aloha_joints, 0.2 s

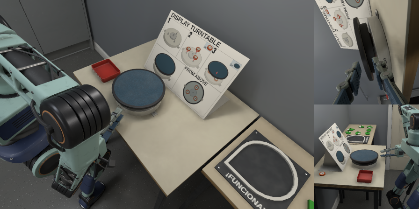R joints 96 82 -14 114 72 98 -109, 189 -252 62, 99 11 0, 0 -1 -100, 28. Torso joints 368. Base. Camera -123 -563 696, 55 27 -79, 52 -85 8
[1.680, 1.433, -0.241, 1.992, 1.257, 1.718, -1.910, 0.20, 0.368, 0.000, 0.000, 0.000]

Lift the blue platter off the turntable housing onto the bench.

[1.652, 1.408, -0.214, 2.030, 1.288, 1.694, -1.912, 0.20, 0.368, 0.000, 0.000, 0.000]
